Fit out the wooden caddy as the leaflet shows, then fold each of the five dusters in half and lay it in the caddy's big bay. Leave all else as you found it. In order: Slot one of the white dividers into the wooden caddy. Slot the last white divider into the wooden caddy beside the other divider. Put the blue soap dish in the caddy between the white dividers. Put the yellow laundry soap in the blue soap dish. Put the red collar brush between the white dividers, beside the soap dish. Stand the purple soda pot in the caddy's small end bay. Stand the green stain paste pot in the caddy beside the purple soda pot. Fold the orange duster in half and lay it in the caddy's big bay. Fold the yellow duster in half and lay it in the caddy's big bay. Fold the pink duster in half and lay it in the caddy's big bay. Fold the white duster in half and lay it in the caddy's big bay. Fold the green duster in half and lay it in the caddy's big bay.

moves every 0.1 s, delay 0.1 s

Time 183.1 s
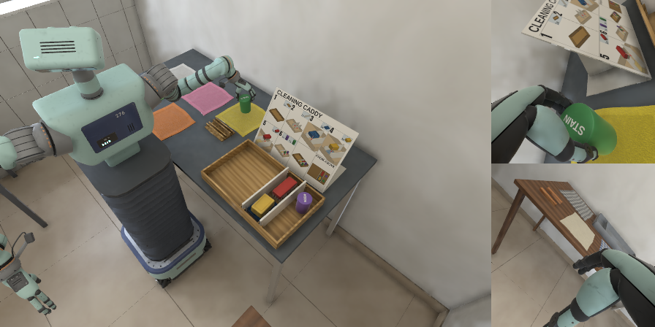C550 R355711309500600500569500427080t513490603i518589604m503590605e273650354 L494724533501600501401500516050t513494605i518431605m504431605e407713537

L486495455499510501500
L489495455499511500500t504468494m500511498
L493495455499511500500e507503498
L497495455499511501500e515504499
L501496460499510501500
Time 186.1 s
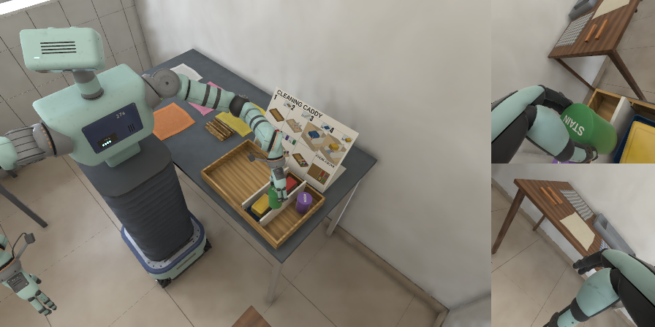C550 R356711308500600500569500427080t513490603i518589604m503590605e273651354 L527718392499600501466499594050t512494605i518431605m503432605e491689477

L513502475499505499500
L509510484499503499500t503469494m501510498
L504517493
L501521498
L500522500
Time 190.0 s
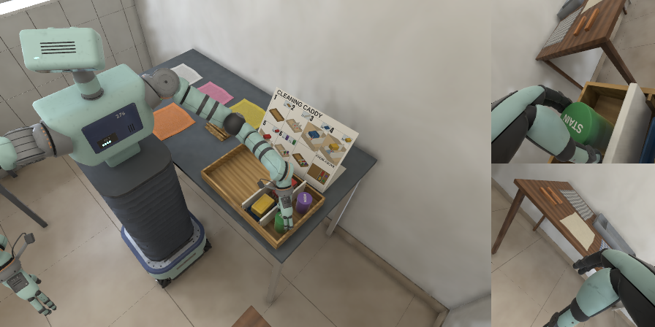C550 R355711308500600500569500427080t513490603i518589604m503590605e273651354 L532742382500600500472500596067t514501605i518422606m503422606e486696465

Lt499499500
hold
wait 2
Re499505500
Re498517500
Re498526500
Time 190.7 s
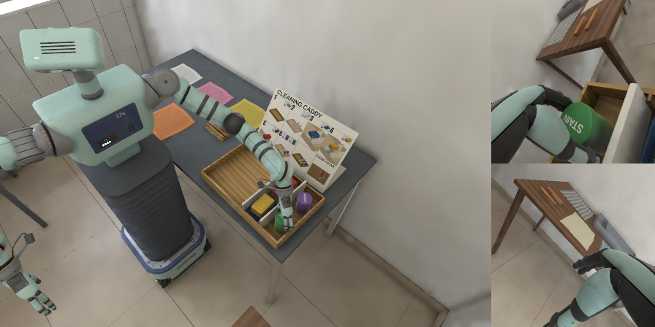C550 R355711308500600500569500427080t513490603i518589604m503590605e272654355 L532743383500600500472500596068t513501605i518420605m503420606e486696465

Re498530500
Re498535503
R501499502t500504501i500496501m500496500e502533501 L500497502
R504499503t500510501i500490501m500490500e504519498 L500493501
R507499504t500511501i500488501m500488500e504509496 L499488501
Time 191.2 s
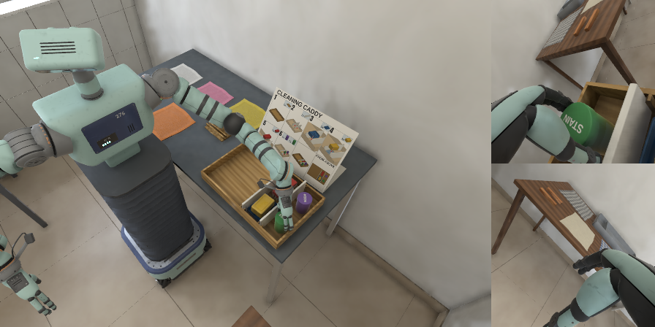C550 R356711309500600500569500427080t513492604i518587605m503588605e272670355 L532742383500600500472500596068t513501605i518420605m503420606e486696465

R510499506t500512500i500488500m500488500 L499481501500501500500
R514501508t500505500i500498500m500499500 L500477502
R518502509t500501500i500501500m500499500 L500472501
R521502511t500502500i500500499m500499500 L497470500500499500500
R526502513t500514500i500491500m500494500 L491474500500498500500
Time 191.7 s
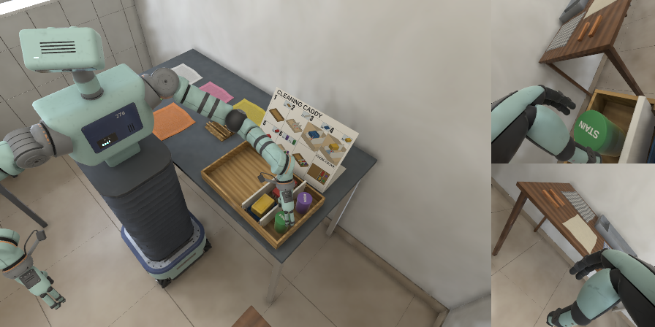C550 R364713312499600500569500427062t513503605i518577606m503578605e277668349 L532730382500600500472500596068t513501605i518420605m503420606e489691467

R530503514t500501500i500499500m500499500e523507479 L483481499500496500500
R534504516t500501500i500498500m500499500e529519478 L474490497500494500500
R538505518t500496500i500501500m500499500e535527478 L468496496500493501500
R539505518m500498500e539530480 L465499496500493501500e495511504
R540504519e543531483 L463500496500493500500e494512501
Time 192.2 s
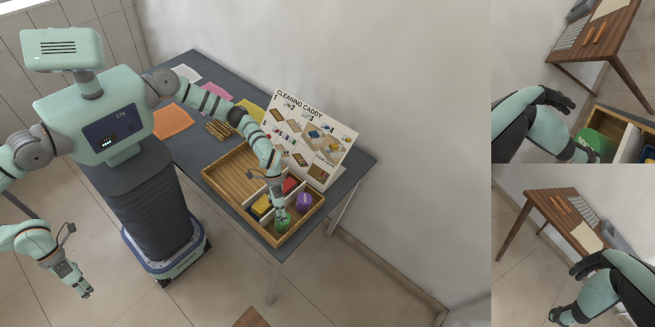C550 R383716320499600500568500427054t513507605i518572605m503574605e294678337 L519724381500600500463500593068t513501605i518420605m503420606e488694471

R540504519 L464500495500492500500
R540504519 L464499495500492501500
R539505519 L464499496500493501500
R539505519 L464499496500493501500
R539505518 L464500496500492501500
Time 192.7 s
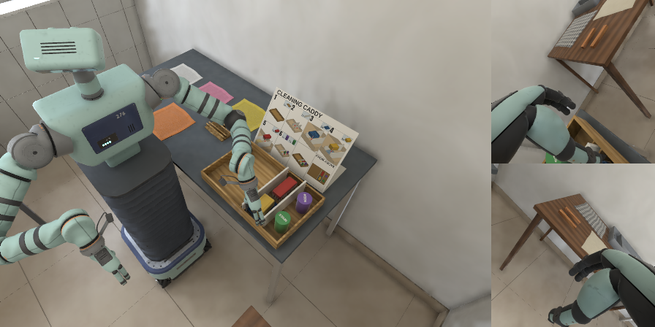C550 R405720330499600500569501427053t513507605i518572605m503573605e320692331 L499724378500600500449500586068t513501605i518420605m503420606e485699470

R539505518 L464500495500492500500
R539505518 L464499495500492500500
R537505517 L466499496500493500500
R533504516 L469499496500494500500
R527503514 L473499497500494500500
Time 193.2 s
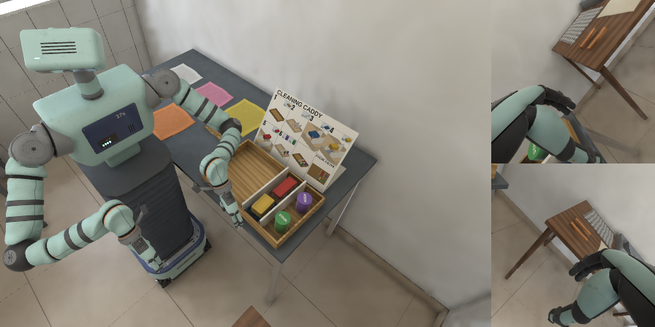C550 R427723339499600500569501427053t513507605i518572605m503573605e344698334 L480725375501600500437501578068t513501605i518420605m503420606e480704462

R522502511 L478499498500495501500
R517502509 L483498498500497501500
R512501506 L488499498500498500500
R507500504 L492499500
R503499502
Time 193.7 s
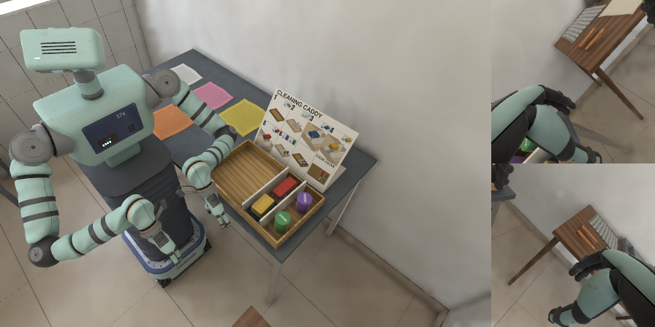C550 R438725343500600500569500427053t513507605i518572605m503573605e353699336 L471725374500600500432500573068t513501605i518420605m503420606e476707458

hold
R499498501
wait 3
R498497501
hold
hold
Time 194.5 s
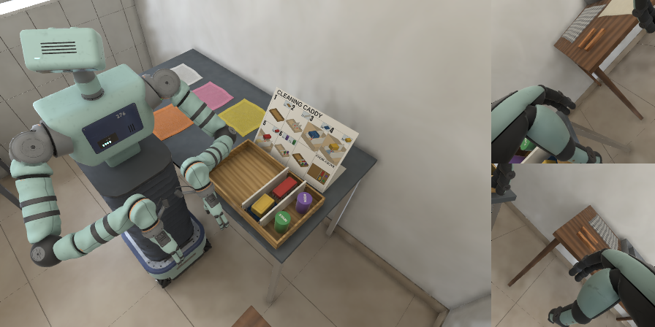C550 R438725343500600500569500427053t513507605i518572605m503573605e353699336 L470725374500600500432500573068t513501605i518420605m503420606e476707458

hold
B499499503
B495495514
B490488531
L496497501 B485482546
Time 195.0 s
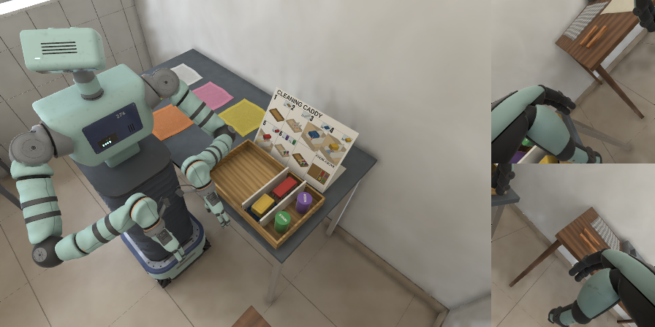C550 R440725347499600500572500431053t513507605i518572605m503573605e355699335 L471725379500600500428500570068t513501605i518420605m503420606e472707463

B482478556
B480476561
R499499500 B481476559
B484480550
L502500499 B488486537
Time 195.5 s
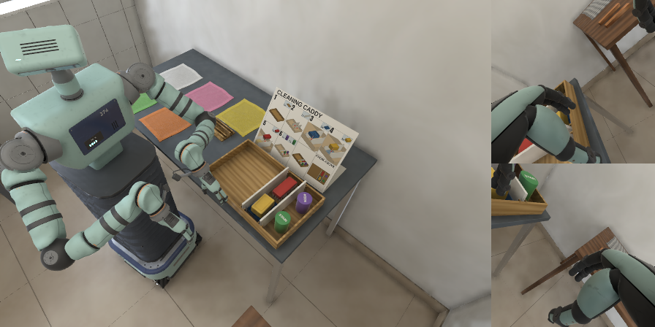C550 R443724362500600500585500448053t513507605i518572605m503573605e364699333 L466724399500600500415501553068t513501605i518420605m503420606e451707482

B494492520
B498498508
B498501508
L500499503500499500500 B495502515
B493503523
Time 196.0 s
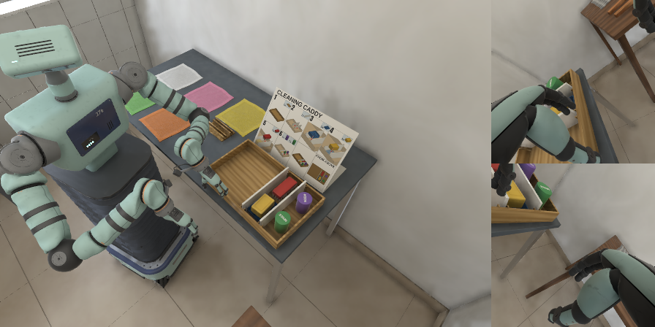C550 R446725367500600500588501453053t513507605i518572605m503573605e368699334 L467725406500600500412500547068t513501605i518420605m503420606e445707488

B491503531
B488504539
B486505547
B485505554
B483506559
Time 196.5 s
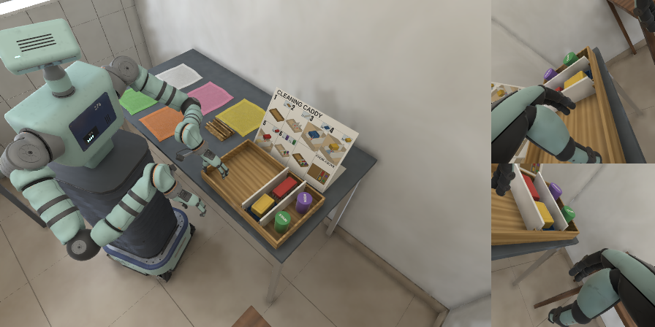C550 R452725389500600500595500468053t513507605i518572605m503573605e380699344 L466725431500600500405500532068t513501605i518420605m503420606e432707508

B481506564
B479506569
B478507573
B478507576
B477507579
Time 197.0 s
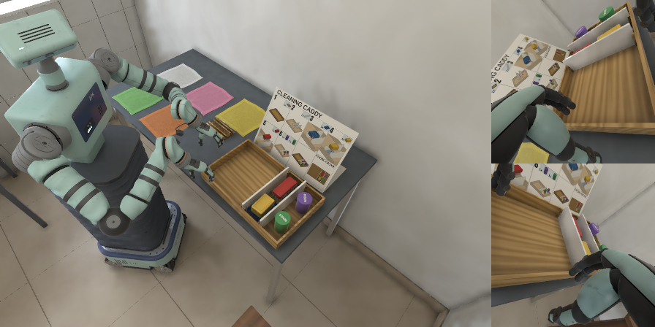C550 R454725428500600500600500494053t513507605i518572605m503573605e397699364 L456725472500600500400500505068t513501605i518420605m503420606e403707536

B476507580
L499498499 B476507581
B476507581
B476507580
B477507577
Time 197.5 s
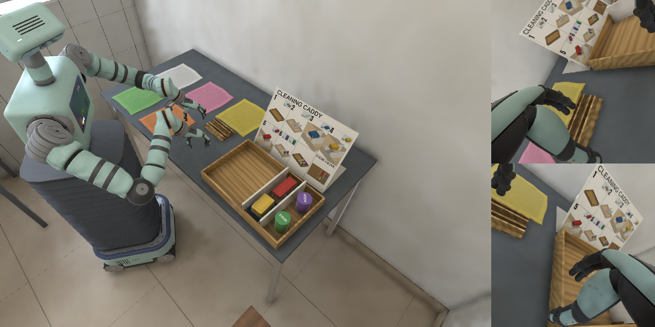C550 R443725470500600500597500525053t513507605i518572605m503573605e409699392 L432725512500600500403500474068t513501605i518420605m503420606e361707558

B478507575
B479506572
B480506567
B482506563
B484505557
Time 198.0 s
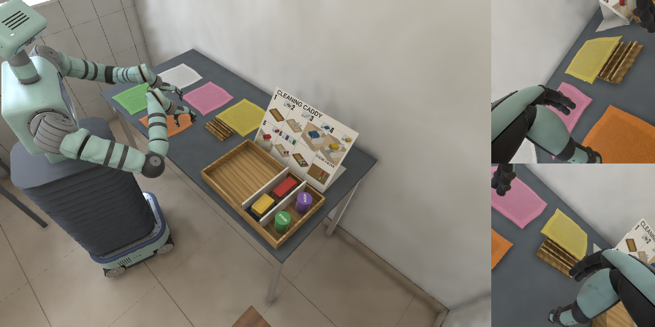C550 R424725503500600500586500551053t513507605i518572605m503573605e412699418 L402725541500600500414500449068t513501605i518420605m503420606e322707565

B485505551
B487504544
B489503537
B491503530
B494503522
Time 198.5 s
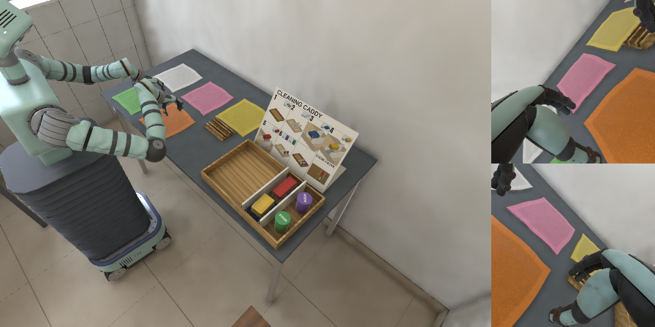C550 R409725519500600500577500564053t513507605i518572605m503573605e411699434 L381725553500600500423500436068t513501605i518420605m503420606e298707564

B496502514
hold
hold
hold
R500502499 L500502499t500496500i500504500m500504500
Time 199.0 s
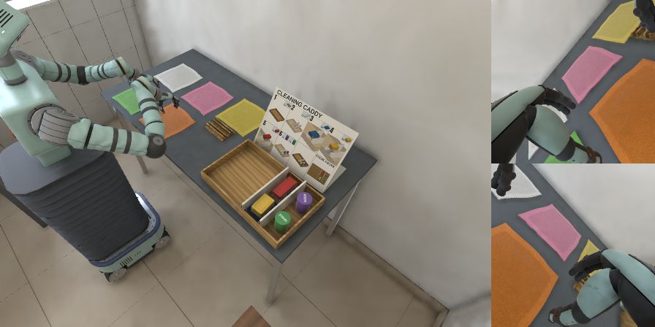C550 R406725521500600500575500566053t513507605i518572605m503573605e410699436 L377725555500600500425500434068t513501605i518420605m503420606e294707564

R499507499 L499507499
R499512499 L499512499t500496500i500504500m500504500
R500516500 L500516500t499496500i500504500m500504500
R501521500 L501520500t500497500i500502500m500501499
R501525499 L501525500t500487500i500508500m500504499
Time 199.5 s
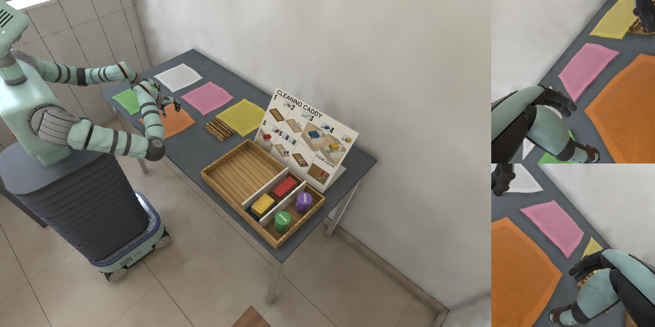C550 R407733521500600500575500566053t513507605i518572605m503573605e408702435 L378733555500600500425500434057t513496605i518426605m503425606e292709562

R501529499 L501529499t500499500i500501500m500501500
R501530500 L501530499t500489500i500508500m500505500
R501528500 L500528499t500504500i500498500m500501501
R501525499 L500524500
R501519499 L501519500500501500500m500499500
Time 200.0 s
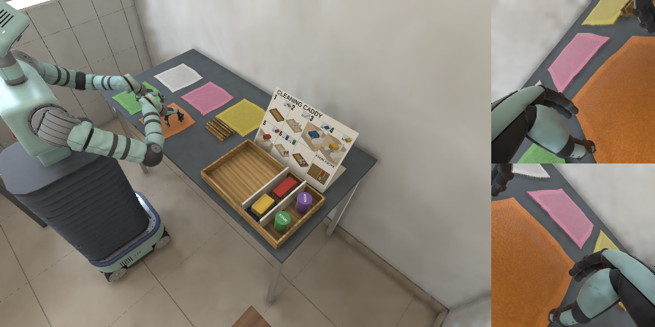C550 R408750521500600499575500566053t513507605i518572605m503573605e405708432 L379750555500600500425500434049t513491605i518429606m503428606e289713560

R500514499 L501514499
R499511499e499501500 L500510499e501499500
R500507499e500499501 L499507500
R500505500e500500501 L499505500
R499505500 L499505499
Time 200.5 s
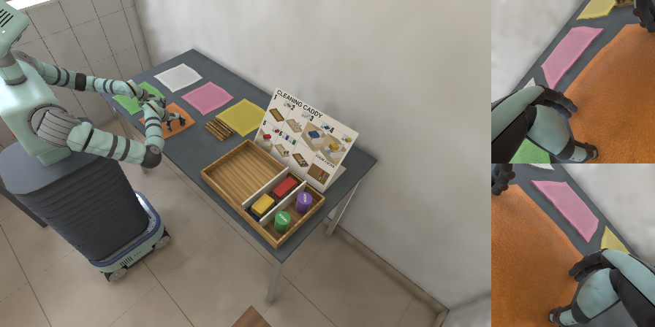C550 R408756521500600500575500566053t513507605i518572605m503573605e404708432 L379756555500600500424500435053t513493605i518428606m503428605e289713559

R499504499 L499504499
R499503499 L499503500
hold
hold
L500499499m500499500
hold
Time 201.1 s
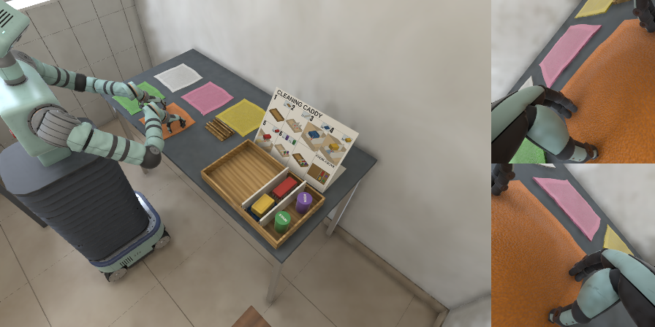C550 R408758521500600500575500566053t513507605i518572605m503573605e403709432 L379758555500600500424500435053t513493605i518428606m503428605e289714559

Lt499501499
R499500500t500499499m500499500 L499500499i500499500
R499501500
Lt500501500
Ri500501500
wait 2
Rt500506501i500496500m500495500 Lt500494500i500504500m500505500
hold
Ri500495500 Li500504500
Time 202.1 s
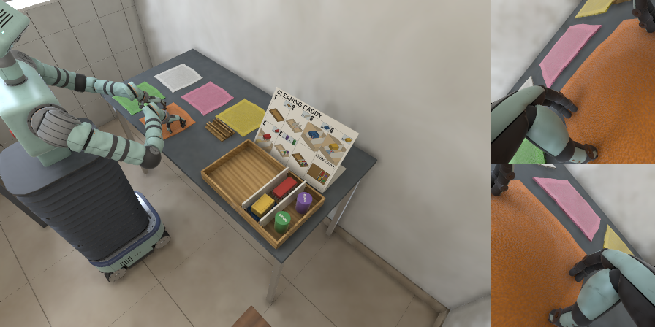C550 R408758521500600500575500566052t512507604i517572605m503572605e403709432 L379758555500600500424500435051t512492604i518428605m503428605e289714559

Rt500505500i500495500m500495500 Lt500495500i500504500m500505500
Lt500495500i500505500m500505500
Rt501499500i500495500m500495500 Lm500505500
Ri500495500m500495500 L499500500t500496500i500505500m500505500
Lt500496500i500505500m500505500
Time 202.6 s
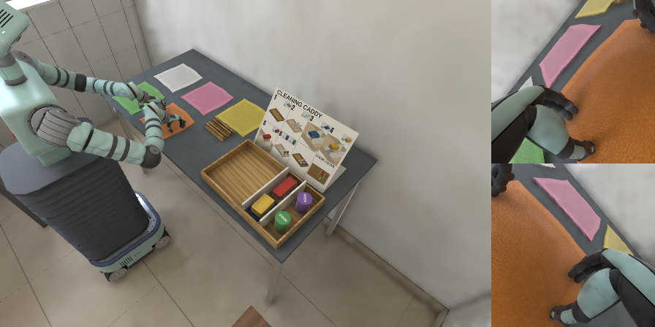C550 R408758522500600500575500566046t512509605i517567606m503569605e403709432 L379758555500600500424500435041t513487604i518433606m503434605e289714559

Ri500495500m500495500 Lt500496500i500505500m500505500
Ri500495500m500495500 Lt500496500i500506500m500506500
Ri500494500m500495500 Lt500496500i500506500
Ri500494500m500494500 Lt500495500i500506500m500506500
Ri500494500 Li500507500m500506500
Ri500493500m500494500 Lt500495500i500508500m500506500
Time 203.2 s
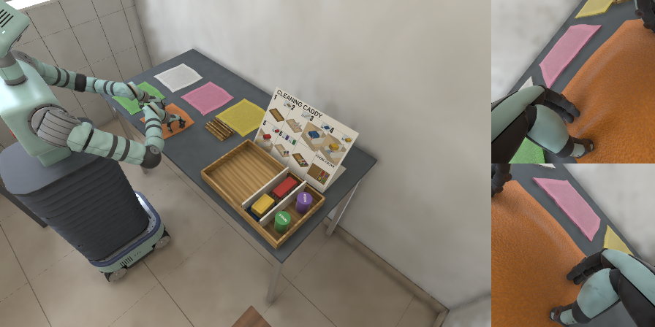C550 R408758522500600500575500566043t512509605i517562606m503566606e403709432 L379758555500600500424500435033t513485605i518439606m503438606e289714559

Ri500492499m500494499 L499500499t500495500i500508499m500507499
Ri500491499m500493499 Lt500494500i500509499m500507499
Ri500491499 Lt500494500i500509499m500507499
Rm500494500 Lt500493500m500506500
Ri500493500m500495500 Lt500493500i500507500m500506500
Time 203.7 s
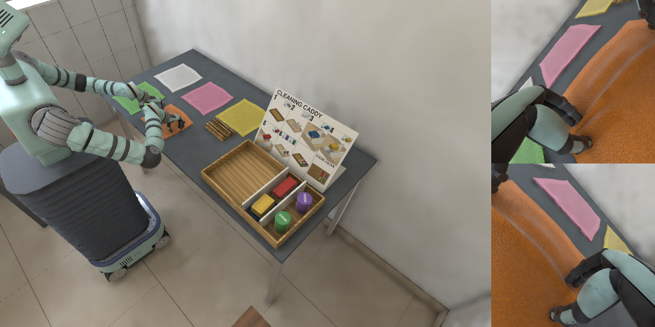C550 R408758522500600500575500566036t512509605i517555606m503560605e403709432 L379758555500600500424500435020t512481605i518448606m503446605e289714559

Ri500493499m500495500 Lt500492499i500507499m500506499
Rt500499500m500494500 Lt500491499i500507499m500506499
Ri500497499m500494500 Lt500491499i500508499m500506500
Rm500494500 Lt500496499m500505500
Rm500493500 Li499502499m500505500
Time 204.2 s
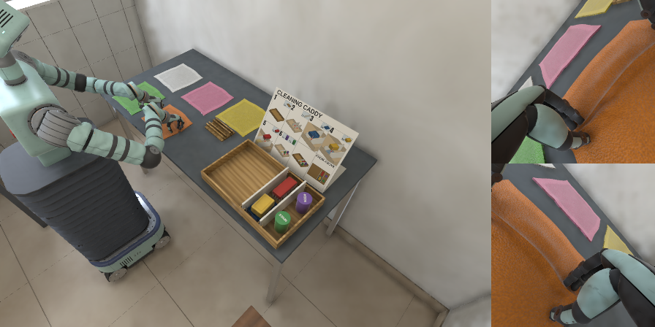C550 R408758522500600500575500566031t512509605i518550606m503554606e403709432 L379758555500600500424500435009t512476606i519454606m503454606e289714559

Rt500503500i500498500m500497499 Lm500506499
R499501498t501515498i500491497m501494497 Lm500506499
Rt502526495i499484494m501491495 Lt501495499i500502499
Rt503533491i499479491m501488495 Lt502485496i499509497m501504497
Rt502526491m500490496 Lt503474491i499516493m501507495
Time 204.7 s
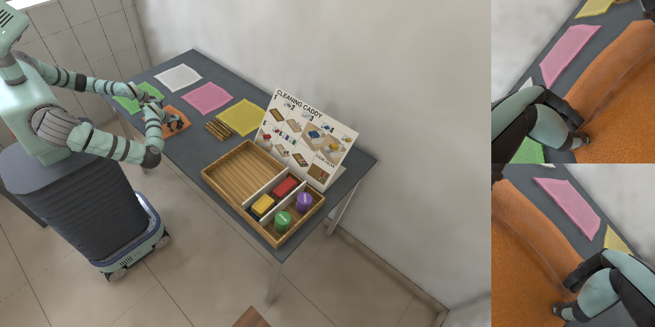C550 R408758521500600500575500566008t513523603i517541603m504547603e403709432 L380758555500600500424500435008t512476605i518455606m503457606e289714559

Rt502522492i499485493m500492498 Lt504467485i498521489m501510493
Rt502523492i499484493m500493498 Li499520490
Rt502524491i499483493m501492498 Lt505470486
Rt502525490i498482491m501491497
Rt502527489i497482490m501490496 Lt504470486i498520490m501511494
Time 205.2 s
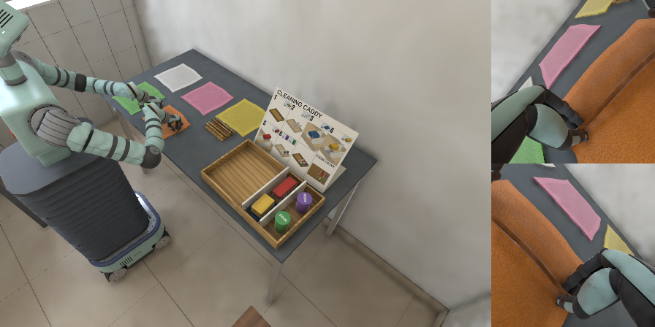C550 R408758521500600500575500566004t514524604i518539604m504541604e403709432 L379758555500600500424500435003t512472604i518457605m503457605e289714559

Rt502529488i497481489m500490496
Lt504469486
Rt503530488m502491496 Li498521490m503511495
Rm502491495
R499499499t503531487m502490495 L499498500t505468485i498521489
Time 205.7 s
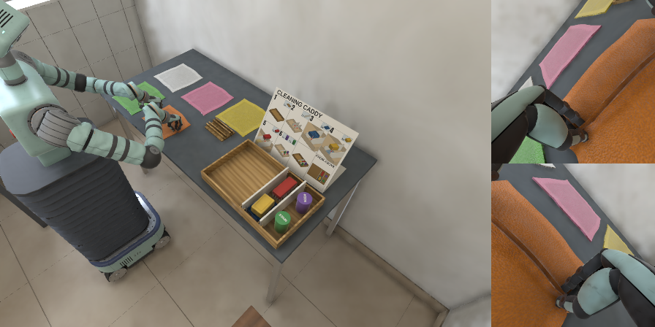C550 R408758521500600500575500566003t514523604i518538604m503539604e403709432 L380758555500600500424500435003t512473605i517458606m501458605e289714559

R499496499 L499495500t505466485i498521489m503512494
R499492499 L498492499
R499488499t503532487 L498488499
R499485499m501490494 L499486500
R499485499 L499485500t504466484m501513493
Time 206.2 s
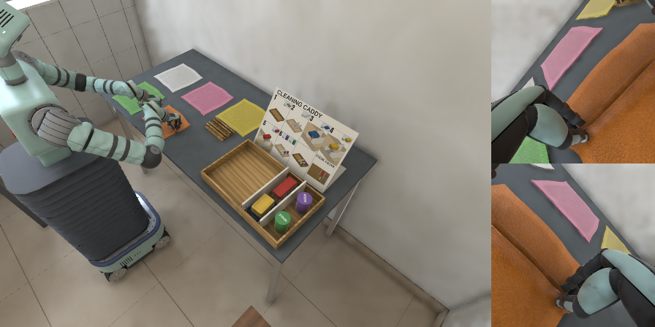C550 R408754521500600500575500566002t514523604i518538604m504538605e404708432 L379754555500600500424500435002t512473605i518458605m504458606e289713559

R499484500 L499484500
R500481500 L500481499
R499478499 L499478499e505494505
R499475499 L499475499e505492506
R500472500 L499472500
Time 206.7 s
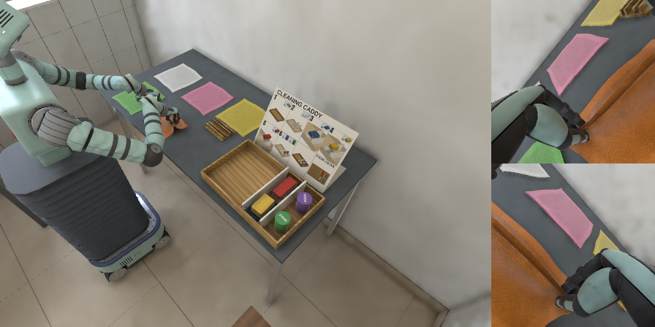C550 R408744521500600500575500566002t514523605i518539604m503538605e406706433 L379744554500600500424500435002t512473605i518458605m503459606e291711561

R500471500 L499471500
R499473499e507489505 L499473500
R499475499 L500475499
R499479499 L500479499
R499483499 L499483500
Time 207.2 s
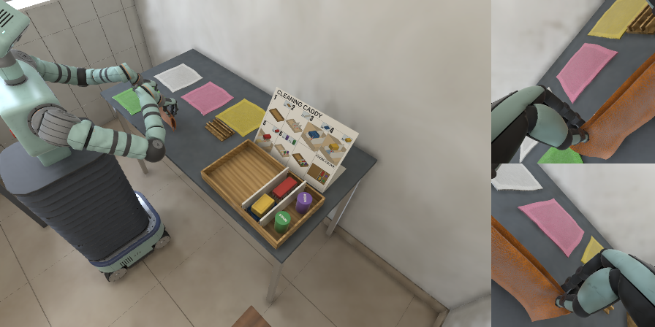C550 R408730521500600500575500566002t514523605i518539604m503538605e409701435 L379730555500600500424500435002t512473605i518458605m503459606e294708563

R499486500 L499486499
R499489500 L499489499
R499493499 L499493500
L499496500
R500498499
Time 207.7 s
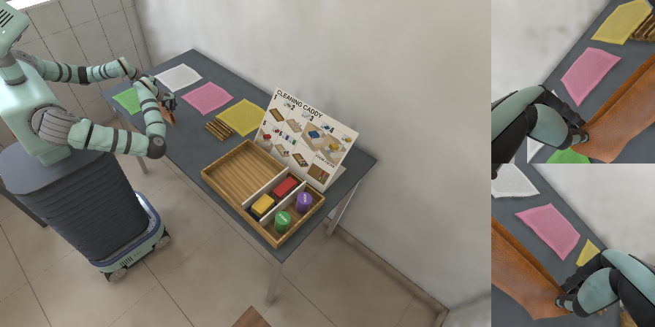C550 R408725521500600500575500566002t514523605i518539604m503538605e410699436 L379725555500600500424500435002t512473605i518458605m503459606e295707563

hold
hold
hold
hold
R498499500 L498499499
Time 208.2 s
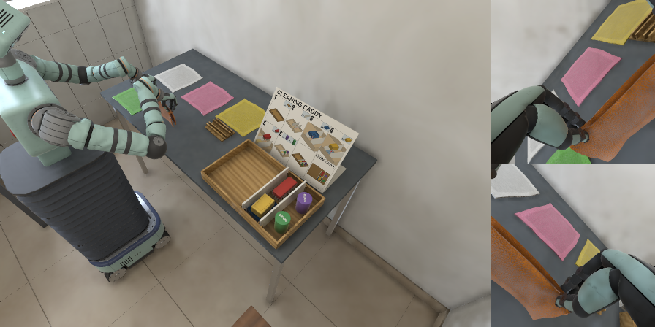C550 R408725521500600500575500566002t514523605i518539604m503538605e410699436 L379725555500600500424500435002t512473605i518458605m503459606e296707563

hold
hold
hold
hold
hold
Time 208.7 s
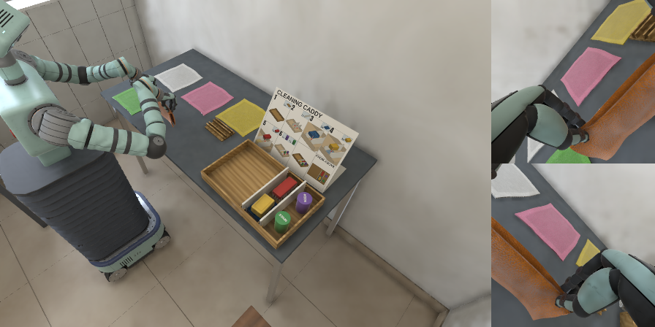C550 R408725522500600500575500566002t514523605i518539604m503538605e410699436 L379725555500600500424500435002t512473605i518458605m503459606e295707563

hold
hold
hold
hold
hold
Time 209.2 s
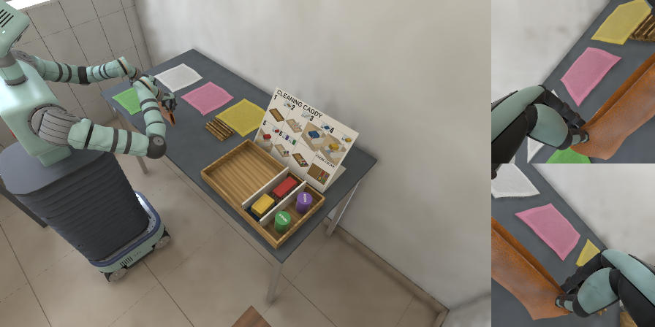C550 R408725522500600500575500566002t514523605i518539604m503538605e410699436 L379725555500600500424500435002t512473605i518458605m503459606e295707563

hold
hold
hold
hold
hold
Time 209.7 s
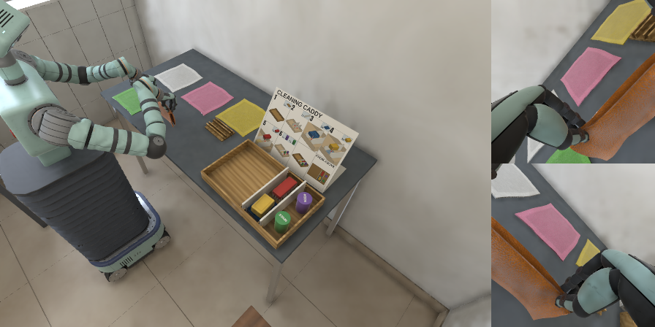C550 R408725522500600500575500566002t514523605i518539604m503538605e410699436 L379725555500600500424500435002t512473605i518458605m503459606e295707563

hold
R502497501 L501497502
R504495504 L504496504
R506494506 L506495506
R508493508 L508493508
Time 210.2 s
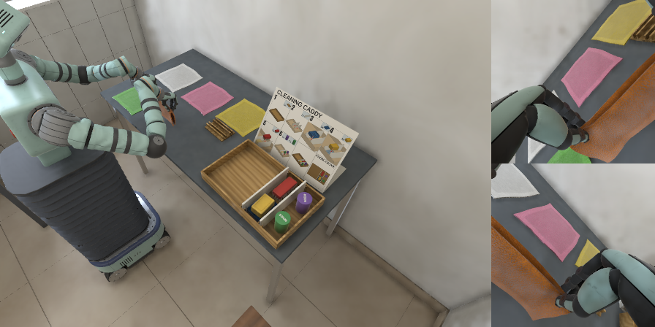C550 R409724523500600500575500566002t514523605i518539604m503538605e411698437 L381724556500600500424500435002t512473605i518458605m503459606e297705564

R510492510 L510492510
R512491512 L512490512
R514489514 L514489514
R515489515 L515489514
R514489513 L514490514
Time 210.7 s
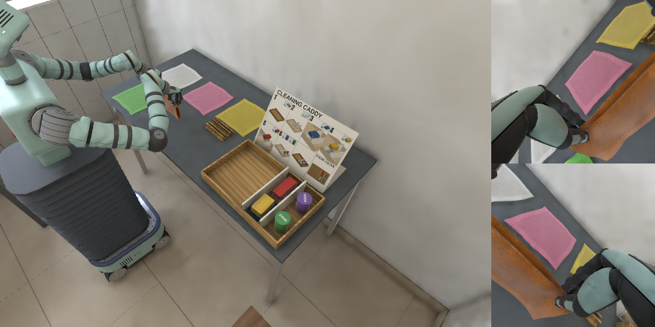C550 R417720530500600500575501566002t514523605i518539604m503538605e411693443 L388720563499600500424499435002t512473605i518458605m503459606e302700565

R512490512 L512490513
R510492510 L509491510
R508492508 L507492507
R506494505 L506494505
R503496503 L504496504
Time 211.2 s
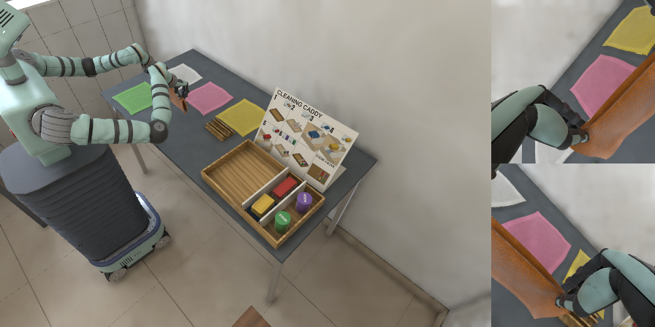C550 R423716536500600500575501566002t514523605i518539604m503538605e412690448 L394716569500600500424500435002t512473605i518458605m503459606e307695565

R501497502 L501497502
hold
R499498499
hold
hold
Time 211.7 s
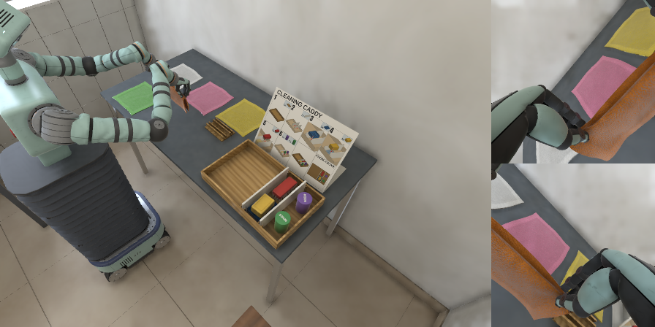C550 R424716537500600500575500566002t514523605i518539604m503538605e411689449 L395716570500600500424500435002t512473605i518458605m503459606e307695565

hold
B500499501
B501495501
B502488500
B503480500
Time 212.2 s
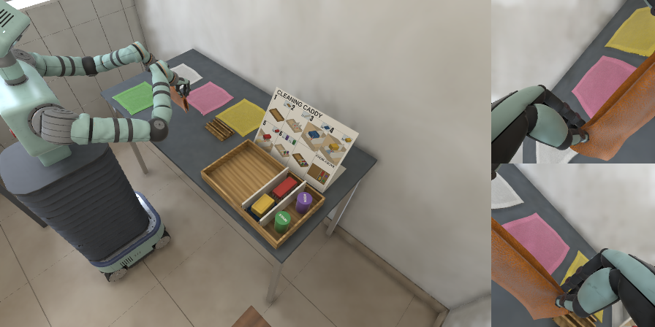C550 R425716537500600500575500566002t514523605i518539604m503538605e414689447 L396716570500600500424500434002t512473605i518458605m503459606e309695564

B505472501
B506465501
B507459501
B508454501
B509449502
